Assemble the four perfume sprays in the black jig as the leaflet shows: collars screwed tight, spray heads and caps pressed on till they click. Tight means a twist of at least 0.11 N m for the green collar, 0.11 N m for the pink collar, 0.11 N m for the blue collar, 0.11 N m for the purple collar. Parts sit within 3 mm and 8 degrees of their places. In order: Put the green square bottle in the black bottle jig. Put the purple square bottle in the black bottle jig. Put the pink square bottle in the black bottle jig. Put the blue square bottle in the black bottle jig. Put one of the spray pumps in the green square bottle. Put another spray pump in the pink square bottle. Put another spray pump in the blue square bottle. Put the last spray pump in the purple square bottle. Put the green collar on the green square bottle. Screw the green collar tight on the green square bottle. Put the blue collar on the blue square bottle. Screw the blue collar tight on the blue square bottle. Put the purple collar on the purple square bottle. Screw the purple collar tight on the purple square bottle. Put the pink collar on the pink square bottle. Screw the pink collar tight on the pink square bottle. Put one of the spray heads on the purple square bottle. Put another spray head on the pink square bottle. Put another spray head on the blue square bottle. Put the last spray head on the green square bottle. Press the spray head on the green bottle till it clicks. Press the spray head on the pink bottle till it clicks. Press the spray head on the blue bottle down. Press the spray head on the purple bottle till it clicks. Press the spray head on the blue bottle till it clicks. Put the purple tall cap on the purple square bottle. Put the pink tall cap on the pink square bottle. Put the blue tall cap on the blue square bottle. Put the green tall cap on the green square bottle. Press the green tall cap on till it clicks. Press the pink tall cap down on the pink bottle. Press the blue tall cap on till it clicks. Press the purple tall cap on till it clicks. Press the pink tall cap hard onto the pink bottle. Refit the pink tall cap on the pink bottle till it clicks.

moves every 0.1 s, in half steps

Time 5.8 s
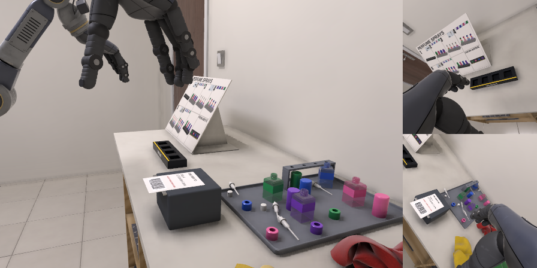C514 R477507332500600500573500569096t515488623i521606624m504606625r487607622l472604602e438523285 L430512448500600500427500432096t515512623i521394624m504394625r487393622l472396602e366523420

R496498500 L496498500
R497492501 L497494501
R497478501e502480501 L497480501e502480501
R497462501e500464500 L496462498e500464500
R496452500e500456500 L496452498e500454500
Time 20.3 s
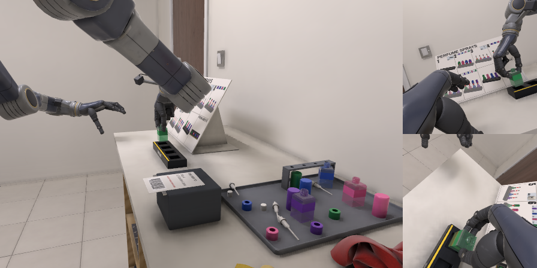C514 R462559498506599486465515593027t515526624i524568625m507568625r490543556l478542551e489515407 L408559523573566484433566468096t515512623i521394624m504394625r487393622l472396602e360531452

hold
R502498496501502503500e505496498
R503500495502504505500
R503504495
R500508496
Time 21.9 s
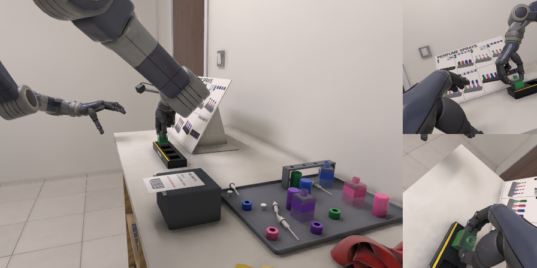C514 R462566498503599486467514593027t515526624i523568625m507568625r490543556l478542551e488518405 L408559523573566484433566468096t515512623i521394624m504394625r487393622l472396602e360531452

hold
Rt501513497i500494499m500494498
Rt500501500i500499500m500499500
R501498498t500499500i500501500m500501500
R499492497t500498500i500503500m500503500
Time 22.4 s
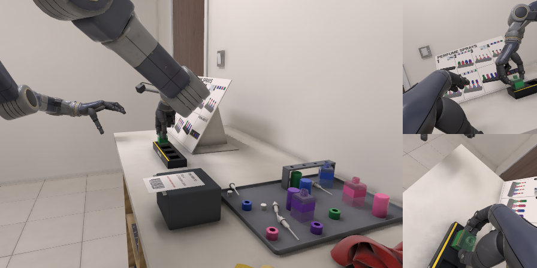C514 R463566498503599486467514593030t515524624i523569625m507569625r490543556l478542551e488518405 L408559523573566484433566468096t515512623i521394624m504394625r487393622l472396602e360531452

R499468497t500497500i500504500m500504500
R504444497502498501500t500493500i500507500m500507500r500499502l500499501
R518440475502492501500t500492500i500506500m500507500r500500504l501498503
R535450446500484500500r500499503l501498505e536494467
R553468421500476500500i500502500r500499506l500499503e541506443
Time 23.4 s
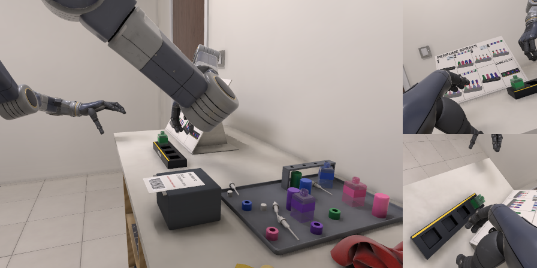C514 R487553464509599490433514573048t515515624i523578625m507578625r490541566l478539558e501521381 L408559523573566484433566468096t515512623i521394624m504394625r487393622l472396602e360531452

R567502398497458501500l501500502
R567502398497456501500
R567500398498456499500e517488446
R569500399498454499500e519484447
R569500399498454499500e517480450
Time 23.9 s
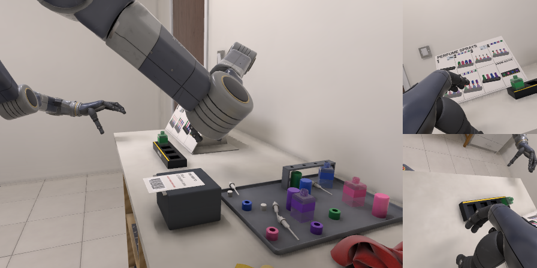C514 R506553437513599494409515540048t515515624i523578625m507578625r490540566l479539559e505520364 L408559523573566484433566468096t515512623i521394624m504394625r487393622l472396602e360531452

R567500399498454499500e527462444
R568500400498454499500e541432436
R569500399500456500500e544414433
R567500398500460500500e534416436
R567500399500460500500e523426449
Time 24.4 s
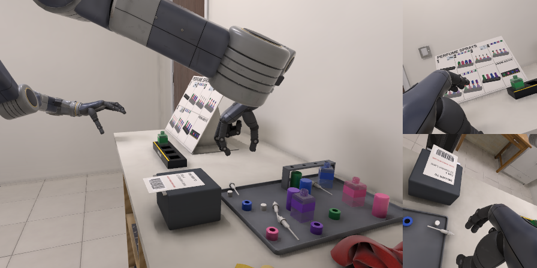C514 R525554411515599500401515501048t515515624i523578625m507578625r490540566l479539559e514503346 L408559523573566484433566468096t515512623i521394624m504394625r487393622l472396602e360530452

R567498399498462499500e516430457
R568498400498464499500e510440464
R567498402500468500500e505444469
R563500406500470500500e501456473
R556502414500476500500e500472482
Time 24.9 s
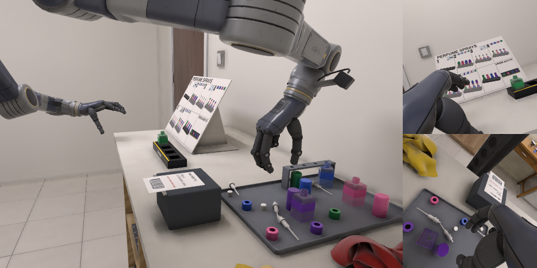C514 R543554385514599505406515471048t515515624i523578625m507578625r490540566l479539559e515488335 L408559523573566484433566468096t515512623i521394624m504394625r487393622l472396602e360530452

R547504428498482499500
R535510446499488497500
R521516464500492500500
R510510481
hold
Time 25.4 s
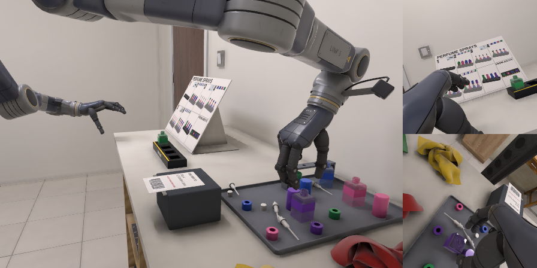C514 R551556374514599506408515463048t515515624i523578625m507578625r490540566l479539559e515486333 L408559523573566484433566468096t515512623i521394624m504394625r487393622l472396602e360530452

R498498499
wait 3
R496498500
R495498502
hold
hold
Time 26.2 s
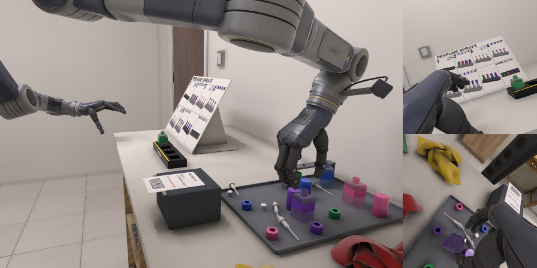C514 R550556374514599506408515463048t515515624i523578625m507578625r490540566l479539559e515487333 L408559523573566484433566468096t515512623i521394624m504394625r487393622l472396602e360530452

hold
R496514498499502497500
R496530498
R498536499500502500500
R498536499500502500500
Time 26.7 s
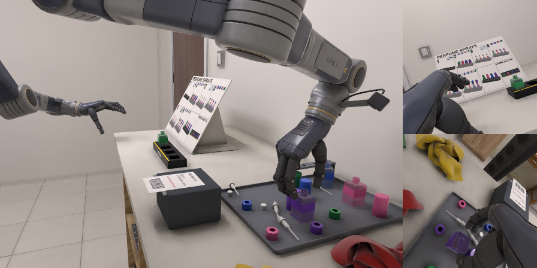C514 R550562374515599505408516464048t515515624i523578625m507578625r490540566l479539559e514489333 L408559523573566484433566468096t515512623i521394624m504394625r487393622l472396602e360530452

R496530498
R496522498
R498510499
hold
hold
Rt500504500i500496500m499496500
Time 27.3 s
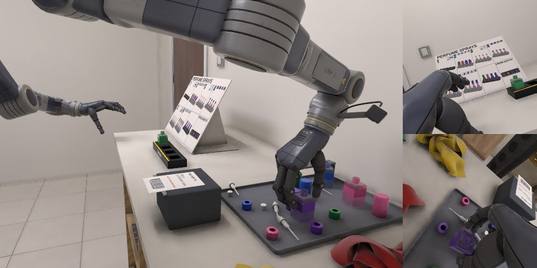C514 R551567374515599505408516465048t515515624i523578625m507578625r490540566l479539559e514492335 L408559523573566484433566468096t515512623i521394624m504394625r487393622l472396602e360530452

Rt500512500i500488500m499488500
Rt500509500i500492500m500491500
Rt501511498i500496499m500495498r500500499l500500499
Rt502525492i499489497m500489496r500500497l500500498
Rt504539484i498481494m499482492l501500497
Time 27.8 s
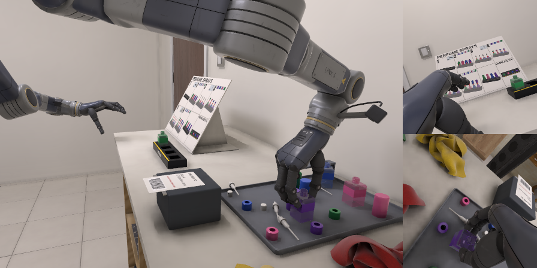C514 R551567374515599505408516465027t515527624i524569625m506569625r490540564l479539558e514492334 L408559523573566484433566468096t515512623i521394624m504394625r487393622l472396602e360530452

Rt504538483i498478493m499480492r500500497
Rt505539482i497477493m499478491r500500497l501501498
Rt505538483i497478493m499479492l500500498
Rt504535485i498480494m499481493r500500497l500500498
Rt503530488i499484495m500485494l500500498
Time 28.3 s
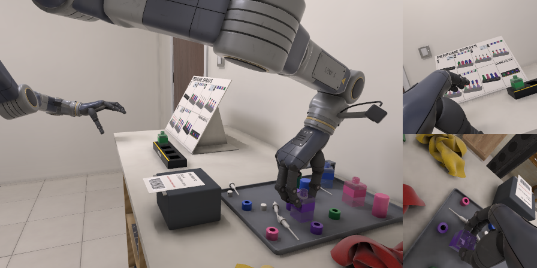C514 R551567374515599505408516465026t515527624i523568625m506568625r490540561l479540555e514492334 L408559523573566484433566468096t515512623i521394624m504394625r487393622l472396602e360530452

Rt502524492i499488497m500488496r500501497l500501498
Rt501519495i499491498m500491497l500501498
R496494498t501514496i499493498m499493497r500501498l500501498
R496468498t501511497i499494499m500494498r500501498e505480496
R495440502t501511497l500501499e504464488
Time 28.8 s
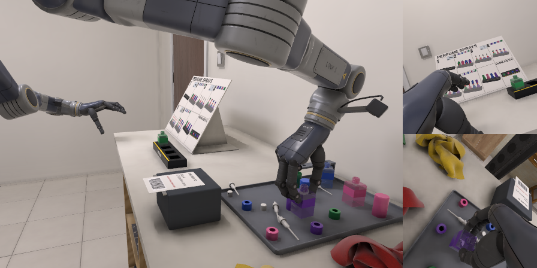C514 R550563374515599505408516465028t515526624i524569625m506569625r490542557l478541551e514491334 L408559523573567484433566468096t515512623i521394624m504394625r487393622l472396602e360530452

R483422516t501516496i499492498m500492497r500501499
R466422534t502524493i499487497m499488496e506458497
R444448559t502525492i499487496m499487495r500501499e511464510
R426478581t502526491i498486496m499486495e511486522
R416494591t502525492e512510533
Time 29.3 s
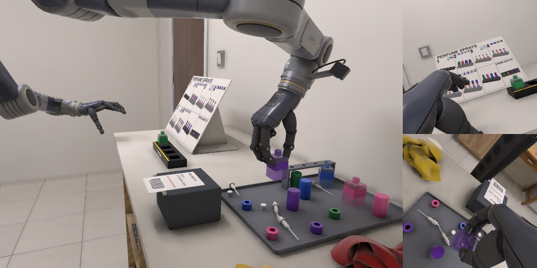C514 R537550389515599505408516465026t515526624i523568625m506568625r490543556l478542551e516482334 L408559523573566484433566468096t515512623i521394624m504394625r487393622l472396602e360530452

R415498593m500487495e513514543
R416500591502502501500e515514553
R414498590t502523493i499488497m500489496e514514559
R416498591t502522493e514512568
R416498591t502521494i499489497m499490497
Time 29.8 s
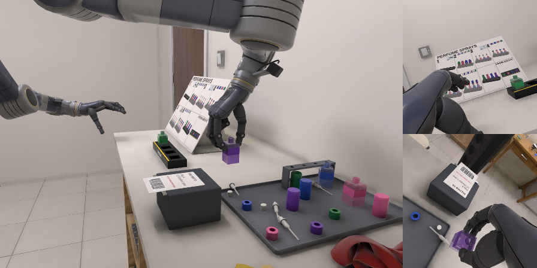C514 R515550414515599505408516465027t515526624i523568625m506568625r490543556l478542551e520485348 L408559523573567484433566468096t515512623i521394624m504394625r487393622l472396602e360530452

R416500591
R416500591t502520494i499490497e503512590
R416498591t502519494e497506596
R417498589t501518495m500491497e490506601
R418500588t501519495e483508597
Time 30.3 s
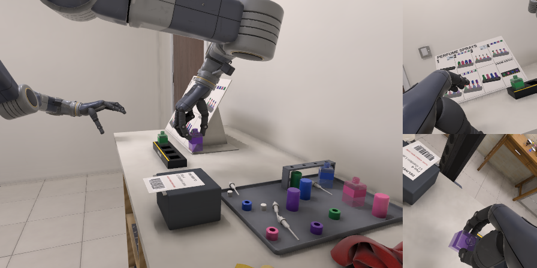C514 R492550440515599505408516465027t515526624i524568625m506568625r490543556l478542551e520488373 L408559523573566484433566468096t515512623i521394624m504394625r487393622l472396602e360530452

R420504587t502521494i499489497m500490496e473518599
R430516576
R444530559
R465538536
R483540516
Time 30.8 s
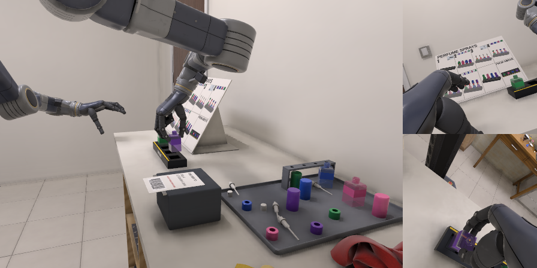C514 R477557456515599505407516466027t515526624i524567625m506568625r490543556l478542551e512494393 L408559523573566484433566467096t515512623i521394624m504394625r487393622l472396602e360531452

R495526502
hold
R499498497
hold
hold
R502498501498502504500
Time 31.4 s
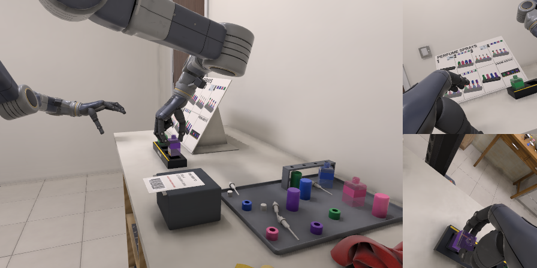C514 R477560456515599505408516466027t515526624i524567625m506568625r490543556l478542551e511495393 L408559523573566484433566468096t515512623i521394624m504394625r487393622l472396602e360531452

R504500502496504507500
R502502501
R501504498499500502500
R499510497
R499514497
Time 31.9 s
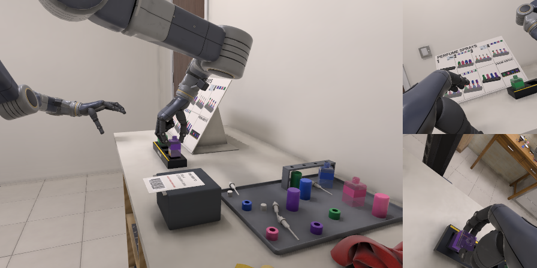C514 R477561457512599503406512467027t515526624i524567625m506568625r490543556l478542551e510497394 L408559523573566484433566468096t515512623i521394624m504394625r487393622l472396602e360531452

R499516497
R499516497
R499516497e497500505
R498512499
R498508499
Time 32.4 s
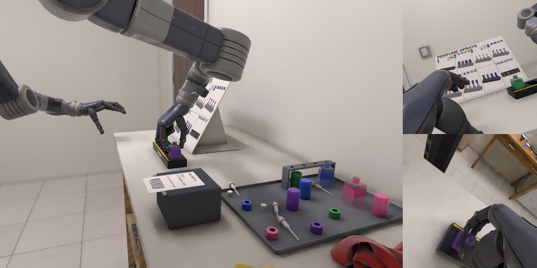C514 R477565457512599503406512467027t515526624i524567625m506568625r490543556l478542551e510498394 L408559523573566484433566468096t515512623i521394624m504394625r487393622l472396602e360531452

R499506497
hold
hold
Rt502516496i499492498m500492497
R498498499t501506499i500497499m500497499
R498496499t500499500i500501500m500501500
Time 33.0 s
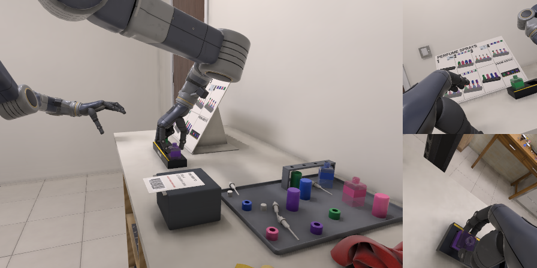C514 R477566457512599503407512467028t515525624i524568625m507568625r490543556l478542551e510498394 L408559523573566484433566468096t515512623i521394624m504394625r487393622l472396602e360531452

R499492497t500498500i500502500m500502500
R497468496500502500500t500497500i500503500m500503500
R501444494501506503500t500496500i500504500m500504500
R530446477501516503500t500492500i500508500m500508500r500498504l501498502
R563462458504524502500r500499504l500499503e532486435
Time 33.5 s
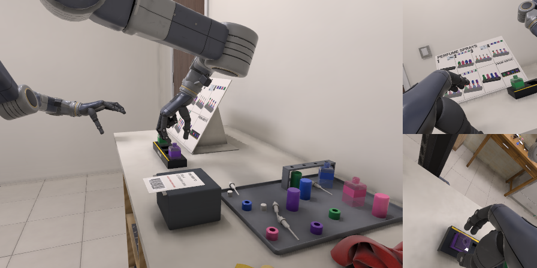C514 R481556454511599503404511475043t515518624i524575625m507576625r490541558l478541552e513496390 L408559523573566484433566467096t515512623i521394624m504394625r487393622l472396602e360531452

R586478444504532502500r500498507l500498506e532490413
R599488437504536505500l500499504e523500404
R602494436504540505500r500500504e514506401
R601494438505544503500r500500502l501500502e507504404
R601494438506548501500r500500502e499506407
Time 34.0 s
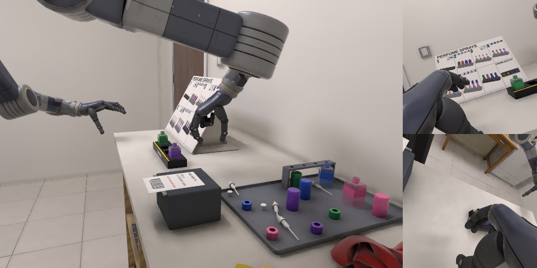C514 R509554438509599505401509512048t515515624i524578625m507578625r490540564l479539558e519495363 L408559523573566484433566468096t515512623i521394624m504394625r487393622l472396602e360530452

R599494437506550501500l500500502e492508412
R600496435508552502500r500500501e488504419
R600496435508552502500
R602496436507552499500
R599498437508552497500e484504449
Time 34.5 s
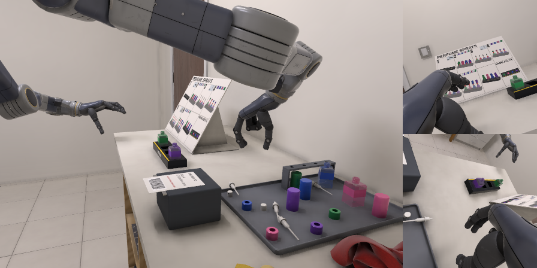C514 R537553420511599507419504558048t515515624i524578625m507578625r490540566l478539559e515497342 L408559523573566484433566468096t515512623i521394624m504394625r487393622l472396602e360530452

R599498437506552497500e485500456
R599498437506550497500e486500466
R598498439506548497500e490502477
R599500437506544497500e494498486
R598500439505540496500e500494496
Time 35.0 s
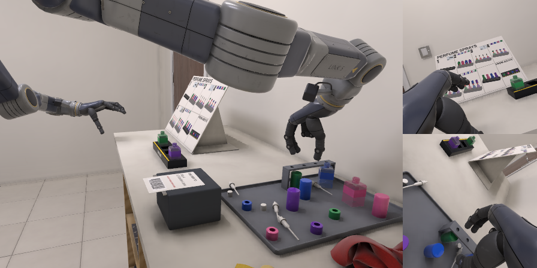C514 R565553403516598507452501588048t515515624i524578625m507578625r490540566l478539559e511498333 L408559523573566484433566468096t515512623i521394624m504394625r487393622l472396602e360530452

R594498441503536495500e504490505
R582498448503530495500e510492515
R569504455502522496500e512494524
R553512464502514496500e515494528
R535514476501508498500
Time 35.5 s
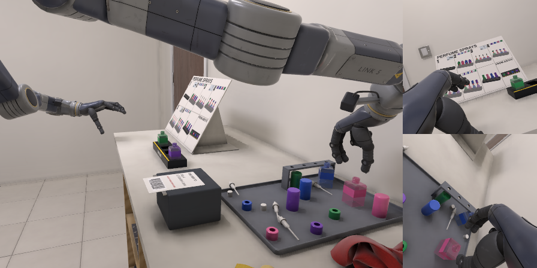C514 R585555391519598506473500596048t515515624i524578625m507578625r490540566l478539559e514495337 L408559523573566484433566468096t515512623i521394624m504394625r487393622l472396602e360530452

R517508489499504497500
hold
hold
R496498498500500500500
hold
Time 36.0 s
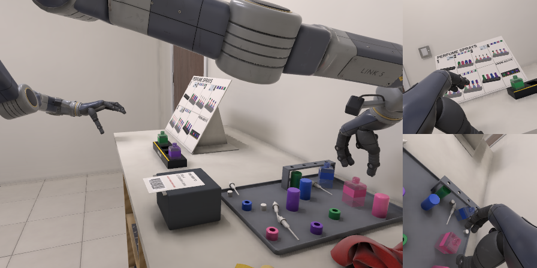C514 R586556390520598505474500597048t515515624i524578625m507578625r490540566l478539559e515495339 L408559523573566484433566468096t515512623i521394624m504394625r487393622l472396602e360530452

hold
R497514501500502500500
R496530503500504500500
R495538502500504500500
R496538500501504498500
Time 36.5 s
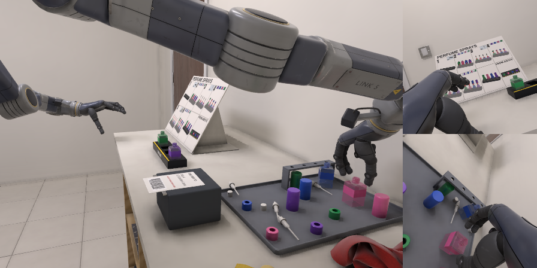C514 R586563391520598505476500597048t515515624i524578625m507578625r490540566l478539559e514498340 L408559523573566484433566468096t515512623i521394624m504394625r487393622l472396602e360530452

R497532501
R497524501
R496512500
R496502498
hold
Rt500504500i499496500m500496500
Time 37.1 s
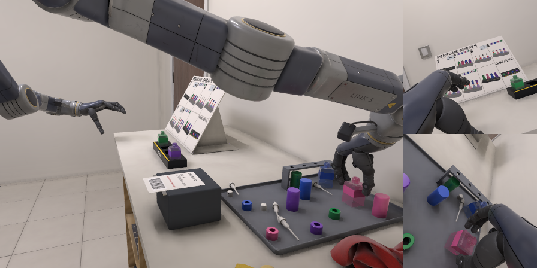C514 R586567391521598505477500597048t515515624i524578625m507578625r490540566l478539559e514501342 L408559523573566484433566468096t515512623i521394624m504394625r487393622l472396602e360530452

Rt500512500i499488500m500488500
Rt500512500i500489500
Rt501511498i500495499m499495498r500500499l501500500
Rt502525492i499490496m499490495r500500497l501500498
Rt504538484i498482494m499483492
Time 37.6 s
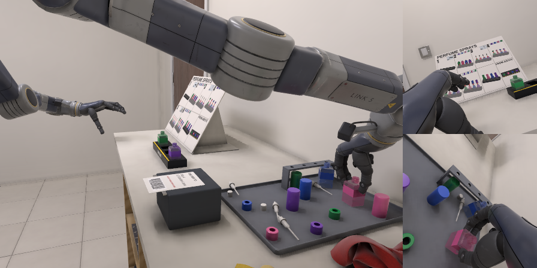C514 R586567391521598505477500597027t515526624i524569625m506569624r490540565l479539559e514501342 L408559523573566484433566468096t515512623i521394624m504394625r487393622l472396602e360530452

Rt504538483i497479493m499481492r500500497l501500497
Rr500500497
Ri497478493m499480492l500500498
Rt504534486i498480494m500481493r500500497l500500498
Rt503530488i499482495m500484494l500500498
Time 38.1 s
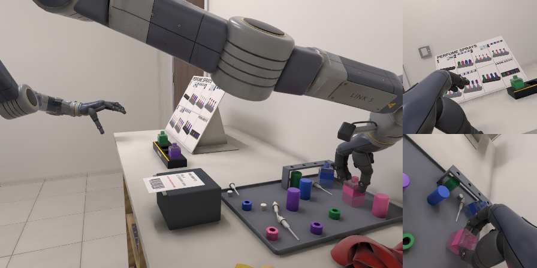C514 R586567391521598505477500597026t515527624i523568625m506568624r491540560l479540555e514501342 L408559523573566484433566468096t515512623i521394624m504394625r487393622l472396602e360530452

Rt502526491i499486496m500487496r499500497l500501498
Rt501521493i499488497m499489497r499501498l500501498
R498492499t500516496i499491498m499492498r500501498l500501498
R498466499t500513497i499492499m500493498
R495436502t500512497i499492498r500501499l500501499
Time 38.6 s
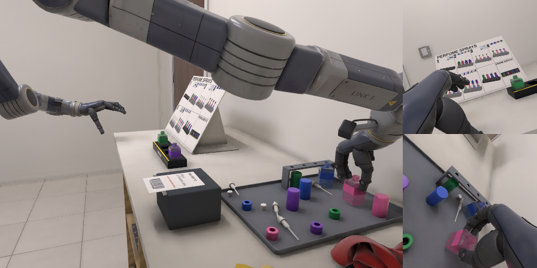C514 R586565391521598505477500597027t515526624i524568625m506568625r490541557l479541552e514500341 L408559523573567484433566468096t515512623i521394624m504394625r487393622l472396602e360530452

R480420512500506500500i499493498e495474454
R461424527500512500500r499501499e485478442
R435450547500518500500t502517495i499492498m499492497r499502499e476494442
R414476565500522500500t502520494i499490497m499490496e472508451
R403492578502526501500t502521494e475506462
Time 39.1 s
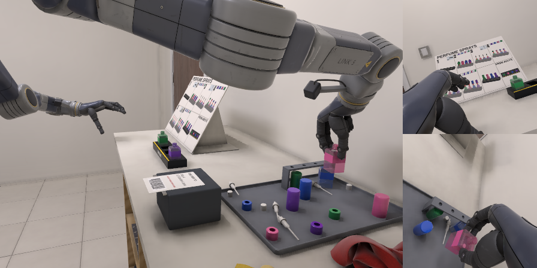C514 R574550401521598501490501599027t515526624i524568625m506568625r490543556l478542551e509497326 L408559523573566484433566468096t515512623i521394624m504394625r487393622l472396602e360530452

R399496580502528501500t502522493i498489497m499489496e484498474
R397496579502532501500t503523493e496490486
R398496577502536501500
R401496577502536501500i499488497m500489496
R403498578502536501500
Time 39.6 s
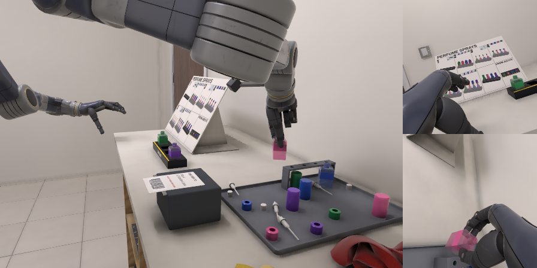C514 R547550422521598495520500598026t515526624i523568625m506568625r489543556l478542551e508495324 L408559523573566484433566468096t515512623i521394624m504394625r487393622l472396602e360530452

R403498578502538501500
R403498578502542501500
R404496576500542500500e523542607
R404496576500542500500t502522493i499489497m500490497e520534626
R403498578501542498500e511530642
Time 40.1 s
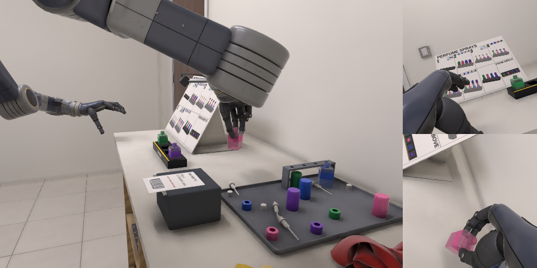C514 R523550440518598489551500586026t515526624i523567625m506568625r489543556l478542551e514505348 L408559523573567484433566468096t515512623i521394624m504394625r487393622l472396602e360530452

R403500578500540500500e497526652
R404498576500540500500t502521494e481518657
R402498575500538500500t502520494i498490497m499490496e464512655
R401500577500536500500e449506649
R401500577500534500500t501519494m499491496e434498642
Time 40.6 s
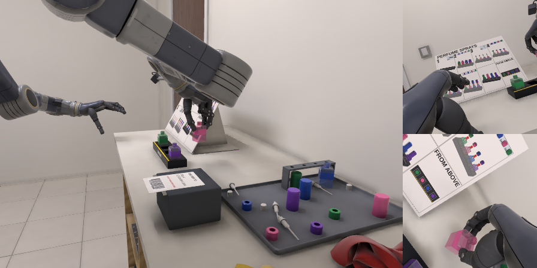C514 R494550464512598483581500559026t515526624i523568625m506568625r489543556l478542551e507509389 L408559523573567484433566468096t515512623i521394624m504394625r487393622l472396602e360531452

R402500575500530500500t501520494m500491497e423492629
R403502573500526500500e414488615
R415512564501522498500t502523493i499489497m500490497e415490593
R430526551501518498500m499490496e423494568 L499498497
R455538533502512501500
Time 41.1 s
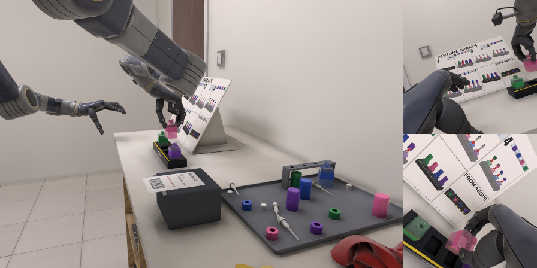C514 R470553482509598480593499538026t515526624i523567625m507568625r489543556l478542551e485507416 L408559523573566484433566467096t515512623i521394624m504394625r487393622l472396602e360531452

R477542517502506501500t502522493
R494530503
hold
hold
R499498497
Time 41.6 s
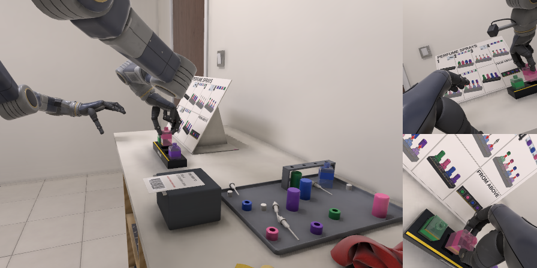C514 R468559484508598481594500535026t515526624i523567625m506568625r489543556l478542551e481509418 L408559523573566484433566468096t515512623i521394624m504394625r487393622l472396602e360531452

hold
R498498499500502500500
R501500498
R500504496502500501500
R501510494504500500500
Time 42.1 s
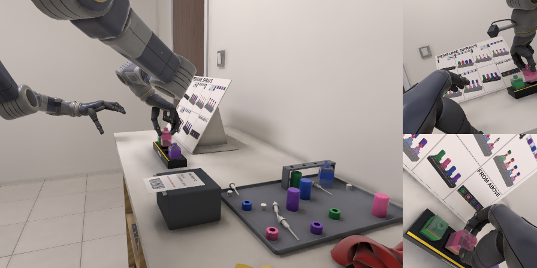C514 R467560484507598481594500534026t515526624i523567625m506568625r489543556l478542551e480509418 L408559523573566484433566467096t515512623i521394624m504394625r487393622l472396602e360531452

R500512496
R499516497
R499516497
R499516497
R501514498
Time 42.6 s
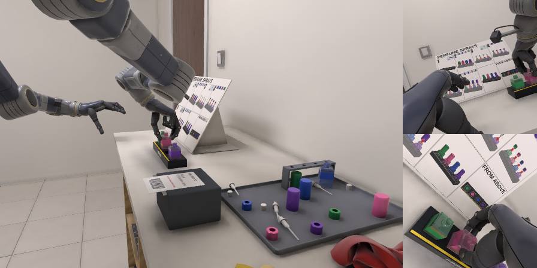C514 R467565484508598482594499534026t515526624i523567625m506568625r489543556l478542551e480511417 L408559523573566484433566467096t515512623i521394624m504394625r487393622l472396602e360531452

R501512498
R500508496
hold
R501500498
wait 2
R499498497t502520494i499490497m500492497
Rt501508498i500496499m500496499
Rt500499500i500501500m500501500
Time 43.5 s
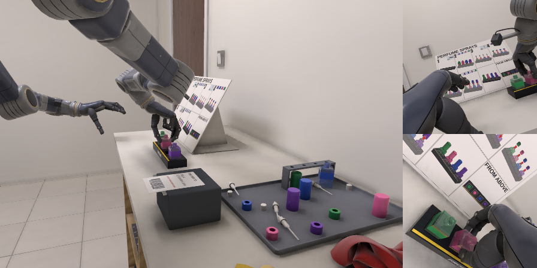C514 R467567484508598482594499534028t515525624i523568625m506568625r489543556l478542551e479512417 L408559523573566484433566467096t515512623i521394624m504394625r487393622l472396602e360531452

R501492498t500498500i500502500m500502500
R500466500t500497500i500503500m500503500
R504440500t500500499i500501500m500500499e512472511
R530436482502500501500t500496500i500503500m500503500r500499501l500499501
R562448460t500495500i500505500m500505500r500499502l500500503
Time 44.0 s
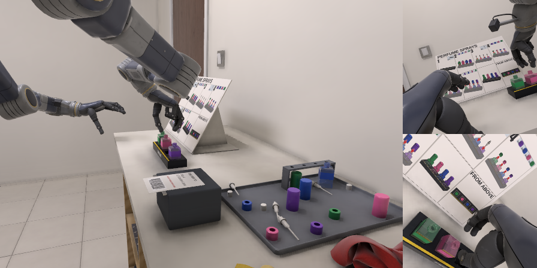C514 R471555482507598483594499534035t514521624i523572625m506572625r490542556l478541552e484509417 L407559524573566484433566467096t515512623i521394624m504394625r487393622l472396602e360530452

R589468443504500502500t500487501i500513500m500513501r500498506l500499503
R603482432505500503500t501496500i500504500m500504500r500499504l501498506e577510418
R607488430506500501500t501491500i500509500m500509500r500499507e574508408
R607490430506500501500t500497500i500502500m500503500l500500503e562506404
R604490431506500501500t500489500i500511500m500511500r500499503l500500502e551506398
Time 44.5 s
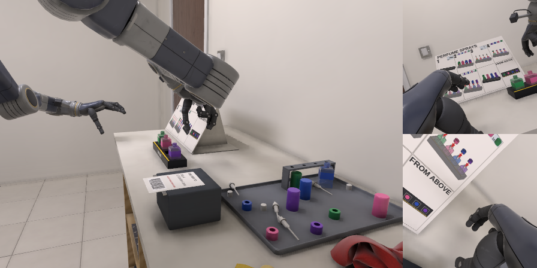C514 R500551465506599489594498534058t515510624i523583625m506583625r490540565l478540558e503511394 L408559523573566484433566468096t515512623i521394624m504394625r487393622l472396602e360530452

R604490431506500501500t500497500i500502500m500502500r500500501e541504397
R604492431506500501500t500491500i500509500m500509500e532504397
R604494431506498501500t500496500i500503500m500503500r500500501l501500501e522502398
R604496431506500501500t500489500i500511500m500511500e512500400
R606496432508500502500t500496500i500505500m500504500e504498407
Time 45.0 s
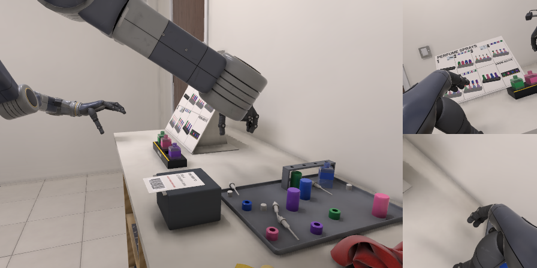C514 R528549447504600495594498535083t515498625i524596626m506595625r490540566l479539560e511512365 L408559523573566484433566468096t515512623i521394624m504394625r487393622l472396602e360530452

R606498432508500502500t500490499i500510499m500511500e498496413
R606498432507500499500t500491498i500507499m500510500e495494423
R606496432507500499500i500507499e492492433
R604498431506500501500t500496499e491492443
R603498432506500501500e495490454
